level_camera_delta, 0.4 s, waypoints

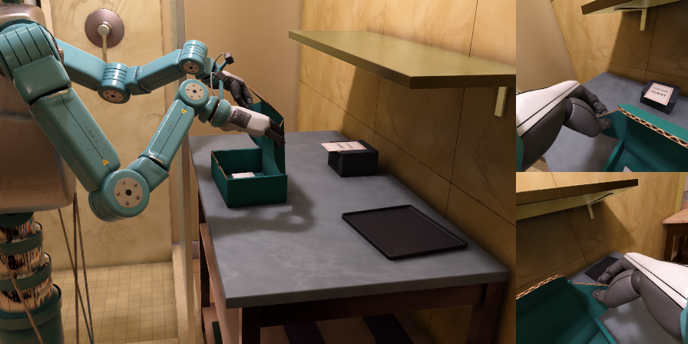R 48 345 1187, 58 57 58, 71 0 -70, 0, tips 15 41 123, 21 53 124, 4 57 125. L -20 345 1453, 53 84 -15, -29 1 -96, 0, tips 15 -39 123, 21 -51 123, 4 -56 124. Base. Camera 526, 0 34 94, 100 -1 0

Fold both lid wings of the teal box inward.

R483501520500518501500t502514495i500491496m500491496 L496501475493482471500t502485494i499509497m500507498 B500500500
